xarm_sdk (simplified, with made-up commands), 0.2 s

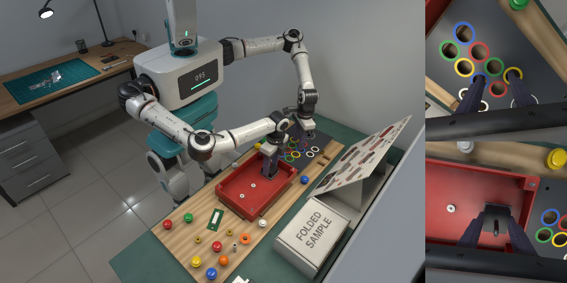R 448 90 847, -1 0 -100, 1 100 0, 50. L 450 312 841, 0 0 -100, -80 60 0, 51. Base. Camera 813 -588 1681, -54 51 -67, 72 70 -4
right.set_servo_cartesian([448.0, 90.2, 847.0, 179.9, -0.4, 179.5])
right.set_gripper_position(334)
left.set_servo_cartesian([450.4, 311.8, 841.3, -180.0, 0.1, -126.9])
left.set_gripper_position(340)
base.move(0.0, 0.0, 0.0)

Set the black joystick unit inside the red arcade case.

right.set_servo_cartesian([448.1, 90.2, 846.9, 180.0, -0.3, 179.4])
right.set_gripper_position(414)
left.set_servo_cartesian([450.3, 311.8, 841.5, -180.0, 0.0, -126.9])
left.set_gripper_position(274)
base.move(-0.1, 0.0, 0.0)
